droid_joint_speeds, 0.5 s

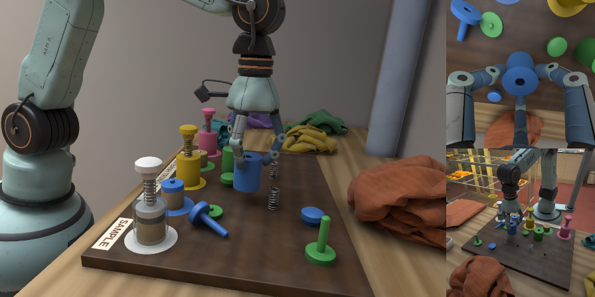R joints 22 9 91 5 69 -83, 433 -166 112, 0 0 -100, 50 87 0, 46, tips 0 -32 146, 26 15 146, -26 15 146. Torso joints 146. Base. Camera 368 -687 297, 3 95 -31, 100 -2 4

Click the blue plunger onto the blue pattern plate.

[-0.03, 0.02, 0.14, 0.00, -0.16, 0.02, 0.78, 0.000, 0.000, 0.000, 0.000, 0.000, 0.000, -0.003, -0.002, 0.001, 0.000, 0.000, 0.000, 0.000]
